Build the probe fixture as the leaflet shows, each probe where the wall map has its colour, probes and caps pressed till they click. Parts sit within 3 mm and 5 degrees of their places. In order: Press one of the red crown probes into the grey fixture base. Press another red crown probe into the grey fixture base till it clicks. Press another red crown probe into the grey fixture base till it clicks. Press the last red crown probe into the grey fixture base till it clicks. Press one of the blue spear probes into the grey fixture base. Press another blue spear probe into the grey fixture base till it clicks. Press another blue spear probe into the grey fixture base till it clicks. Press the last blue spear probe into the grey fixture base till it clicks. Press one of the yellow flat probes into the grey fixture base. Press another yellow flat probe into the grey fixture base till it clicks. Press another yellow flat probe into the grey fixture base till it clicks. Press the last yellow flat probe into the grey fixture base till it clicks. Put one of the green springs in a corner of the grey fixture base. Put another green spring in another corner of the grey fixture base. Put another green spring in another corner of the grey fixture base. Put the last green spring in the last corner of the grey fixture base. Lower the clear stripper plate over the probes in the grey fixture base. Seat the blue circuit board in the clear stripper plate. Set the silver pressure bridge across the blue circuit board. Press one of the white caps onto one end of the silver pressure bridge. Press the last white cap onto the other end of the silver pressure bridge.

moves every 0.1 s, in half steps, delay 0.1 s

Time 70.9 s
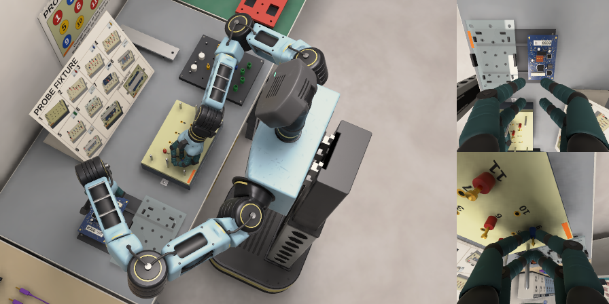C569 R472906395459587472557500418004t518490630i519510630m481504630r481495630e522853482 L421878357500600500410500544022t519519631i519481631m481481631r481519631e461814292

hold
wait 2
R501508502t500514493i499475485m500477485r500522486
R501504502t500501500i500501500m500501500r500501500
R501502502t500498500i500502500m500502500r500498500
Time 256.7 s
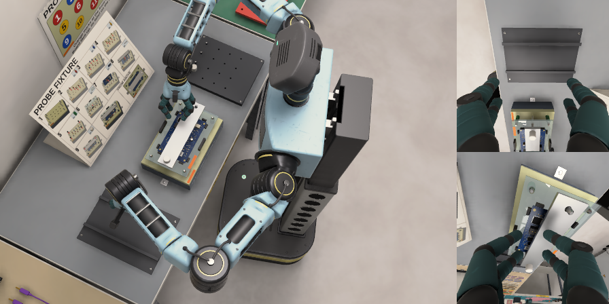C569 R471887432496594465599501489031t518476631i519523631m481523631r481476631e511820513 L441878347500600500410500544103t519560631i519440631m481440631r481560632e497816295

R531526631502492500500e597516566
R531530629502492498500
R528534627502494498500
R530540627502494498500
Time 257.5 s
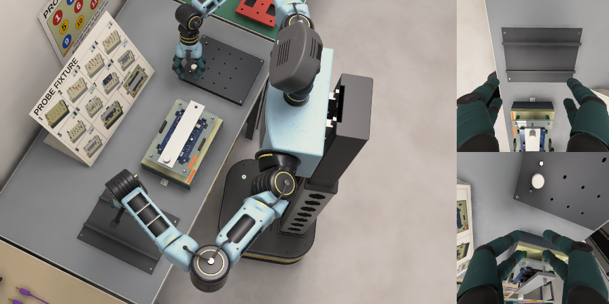C569 R480899474498594465600500496031t518476631i519523631m481523631r481476631e543827531 L441878348500600500410500544103t519560631i519440631m481440631r481560632e497816295

R516564570502496500500
R512558545
R508546523
R506528509
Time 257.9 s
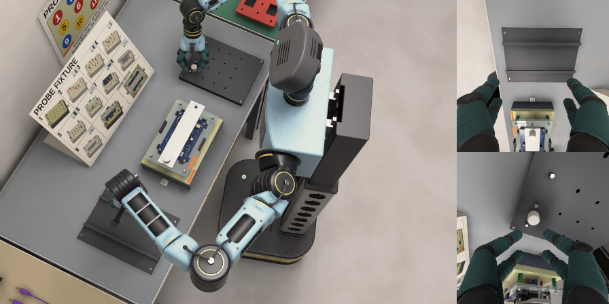C569 R482909485500594465600500498031t518476631i519523631m481523631r481476631e548830532 L441878348500600500410500544103t519560631i519440631m481440631r481560632e497816295

R503514504
hold
R502500500
hold
hold
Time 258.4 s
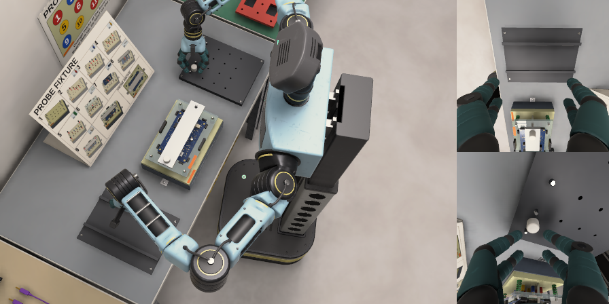C569 R482912486499594466600500499031t518476631i519523631m481523631r481476631e548831532 L441878348500600500410500544103t519560631i519440631m481440631r481560632e497816295

hold
hold
hold
R502498498
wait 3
R502508498
R502518500
R502524500
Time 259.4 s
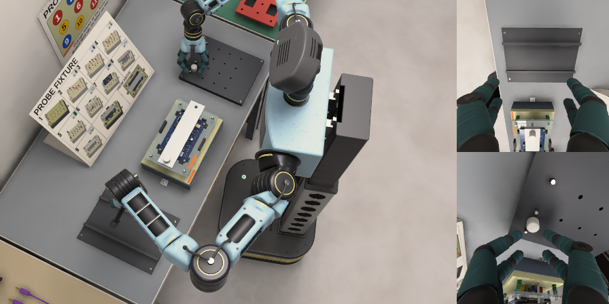C569 R482912486499594466600500499031t518476631i519523631m481523631r481476631e548831532 L441878348500600500410500544103t519560631i519440631m481440631r481560632e497816295

R502522500
R502516500
hold
hold
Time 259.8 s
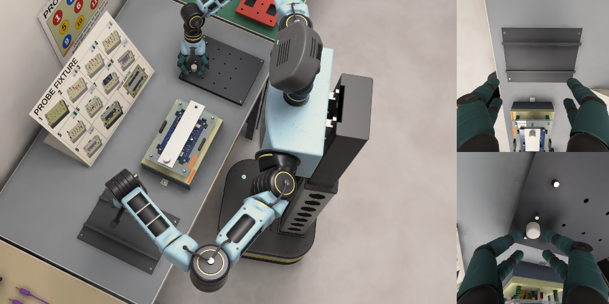C569 R482916486500594466600500499031t518476631i519523631m481523631r481476631e546832532 L441878348500600500410500544103t519560631i519440631m481440631r481560632e497816295

hold
hold
Rt500511500i500489500m500489500r500511500
Rt500508498i500488497m500488497r500511497
Rt500504500i500496500m500496500r500504500
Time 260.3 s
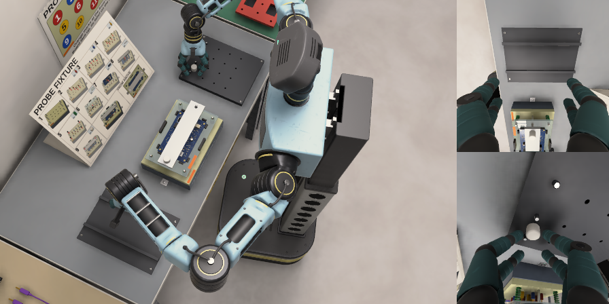C569 R482916486499594466600500499022t518481631i519520631m481520631r481480631e546832532 L441878348500600500410500544103t519560631i519440631m481440631r481560632e497816295

Rm500495500r500504500
hold
Ri500499500
Rt500507498i500489496m500492497r500508497
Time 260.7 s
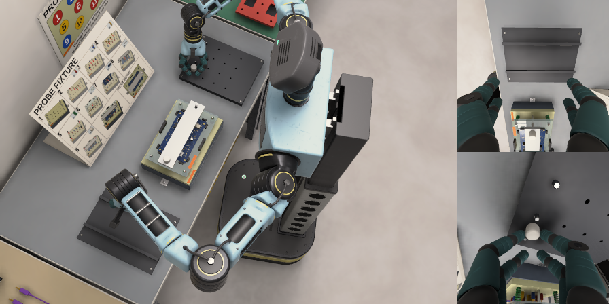C569 R482916486499594466600500499021t518482631i519518631m481513631r481486631e546832532 L441878348500600500410500544103t519560631i519440631m481440631r481560632e497816295

Rt500519492i500472487m500476487r500524488
Rt500528485i500460474m500464474r500536475
Rt500527484i500460473
R504490499t500526486i500461474m500472479r500528480
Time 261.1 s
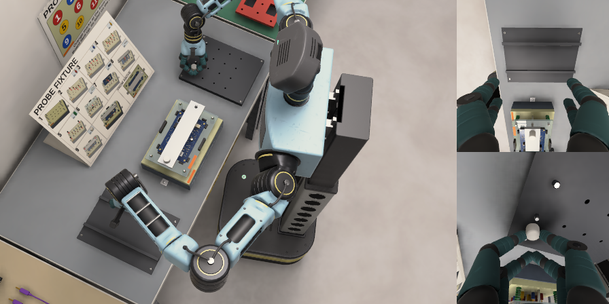C569 R482916486499594466600500499015t518485630i519516631m481504627r481495627e546832532 L441878348500600500410500544103t519560631i519440631m481440631r481560632e497816295

R504476497t500525488i500461475m500473481r500527481
R503458485500498500500e502486502
R504442463500494500500t501524488e496482501
R505430438500490500500i500462476e486482498
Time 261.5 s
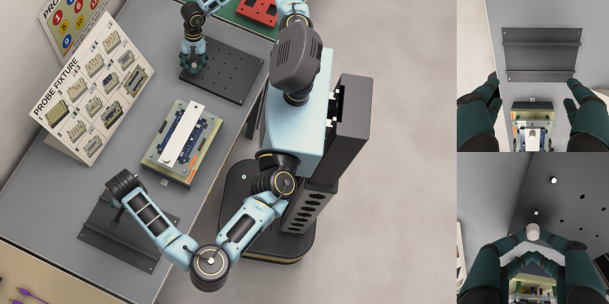C569 R482912484499594466600500499015t518485630i519516631m481504627r481495627e547831532 L441878348500600500410500544103t519560631i519440631m481440631r481560632e497816295

R507424415500488500500e473484495
R509424403500486498500t500524488m500474481r500526482e462480490
R510426395498484498500e447478487
R511430390498484498500e436476481
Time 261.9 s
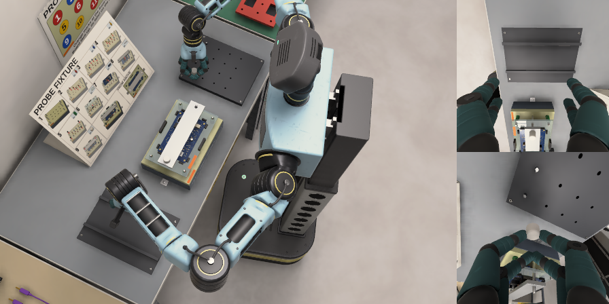C569 R483900471502594466600500506015t519485630i519516631m481504627r481495627e544828532 L441878348500600500410500544103t519560631i519440631m481440631r481560632e497816295

R511432388498482500500
R511436386498482500500
R511442388498484500500
R512452392498484500500
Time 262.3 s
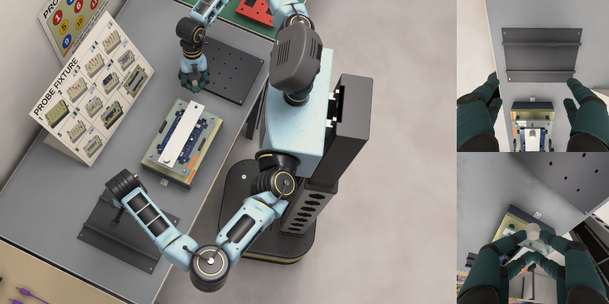C569 R485888452505594467599500516015t519485630i519516631m481504627r481495627e533824528 L441878348500600500410500544103t519560631i519440631m481440631r481560632e497816295

R511464403500486500500
R509482423498488500500
R507502450
R506514475498496500500
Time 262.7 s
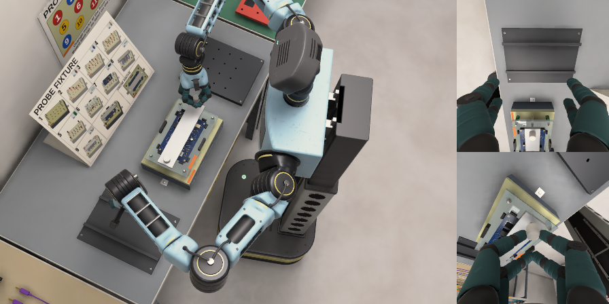C569 R486883437508594467597500523015t519485630i519516631m481504627r481495627e520820521 L441878347500600500410500544103t519560631i519440631m481440631r481560632e497816295

hold
hold
Rt499523489i501462476m500475482
hold
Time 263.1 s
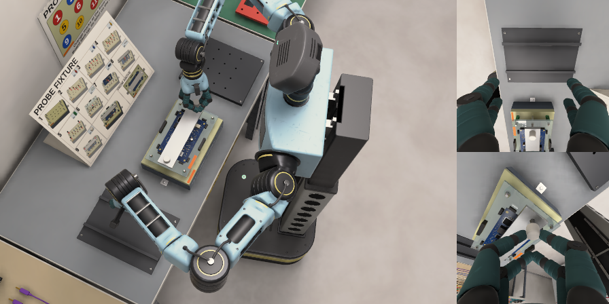C569 R486885435508594467597500525015t519485630i519516631m481504627r481495627e518820519 L441878348500600500410500544103t519560631i519440631m481440631r481560632e497816295

hold
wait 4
R502500502
hold
hold
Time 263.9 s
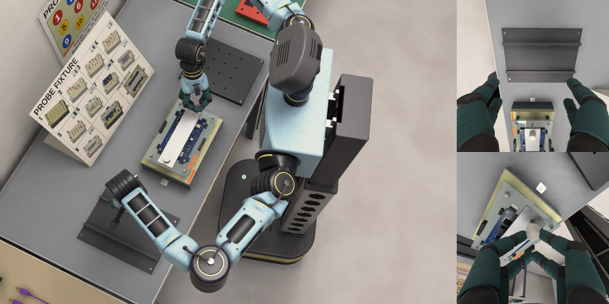C569 R486885435508594467597500525015t518485630i519516631m481504627r481495627e518821519 L441878347500600500410500544103t519560631i519440631m481440631r481560632e497816295

R502504502
R502506502e497494496
R502510500e495500497
R502510500e495502497
R504512499e498504500
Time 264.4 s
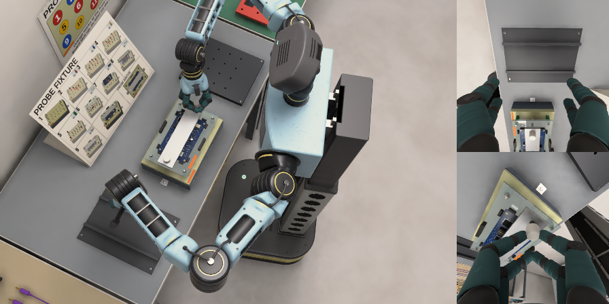C569 R486886435508594467597500525015t518485630i519516631m481504627r481495627e518820519 L441878347500600500410500544103t519560631i519440631m481440631r481560632e497816295

R502514502500500500500
hold
hold
hold
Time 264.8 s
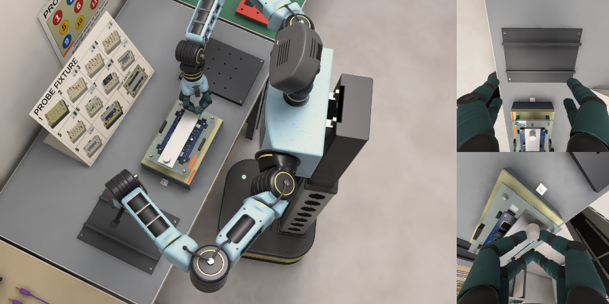C569 R486888435508594467597500525015t518485630i519516631m481504627r481495627e517821519 L441878347500600500410500544103t519560631i519440631m481440631r481560632e497816295

hold
R502504500
R502510500
R502512500
R502514502
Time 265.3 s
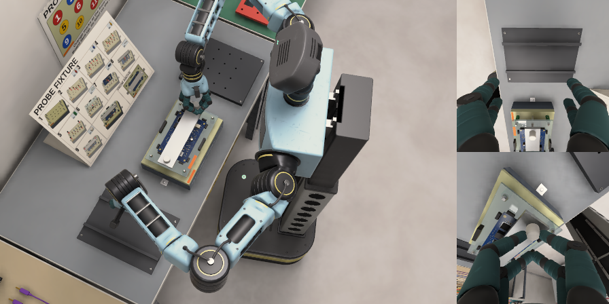C569 R486889435508594467597500525015t518485630i519516631m481504627r481495627e517821519 L441878347500600500410500544103t519560631i519440631m481440631r481560632e497816295

R502512502
R502514502
hold
hold
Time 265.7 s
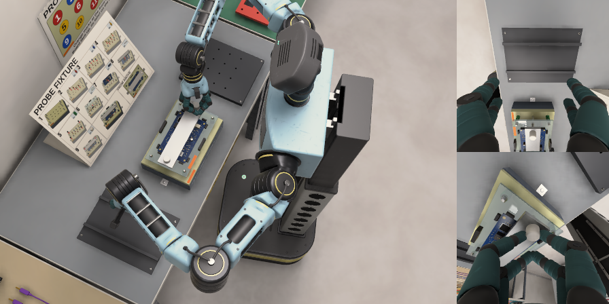C569 R486890435508594467597500525015t518485630i519516631m481504627r481495627e517822519 L442878347500600500410500544103t519560631i519440631m481440631r481560632e497816295

R502506502
R502500502
R502496502
R502492502
R502492502
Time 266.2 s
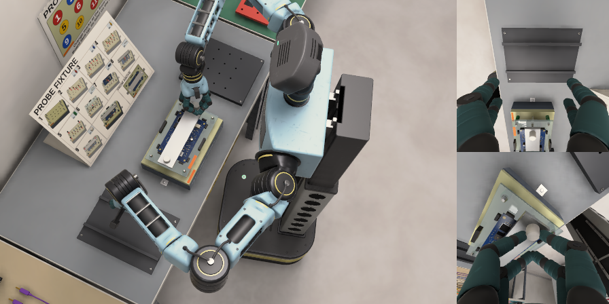C569 R486890435508594467597500525015t518485630i519516631m481504627r481495627e517822519 L441878347500600500410500544103t519560631i519440631m481440631r481560632e496816295

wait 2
R502496502t501518493i500470484m500480488r500520488
R502498502t500506498i500489496m500493497r500507497
Rt500499500i500501500m500501500r500499500
Rt499497500i500503500m500503500r500497500
R502484502t500495500i500505500m500505500r500495500
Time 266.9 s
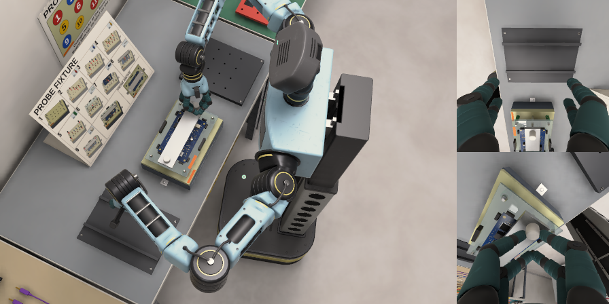C569 R486890435508594467597500525017t518483631i519517631m481505628r481493628e517822519 L441878347500600500410500544103t519560631i519440631m481440631r481560632e497816295

R503470508t500492500i500508500m500513502r500488502
R506458533t501494500i500506500m500514502r500487502
R509454563t500497500i500503500m500513502r500488502
R510456594m500508502r500492502
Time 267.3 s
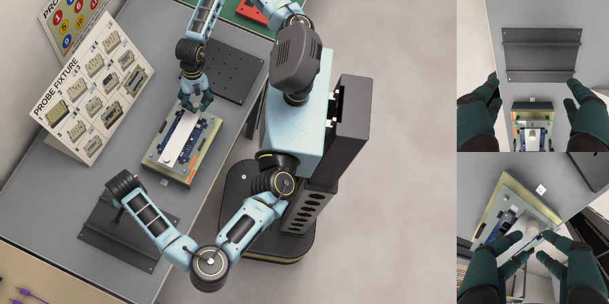C569 R486886436508594467597500524031t518476631i519523631m481515629r481484629e519821520 L441878347500600500410500544103t519560631i519440631m481440631r481560632e497816295

R513466611t500501500
R513476609m500503501
R513486597
R509492576
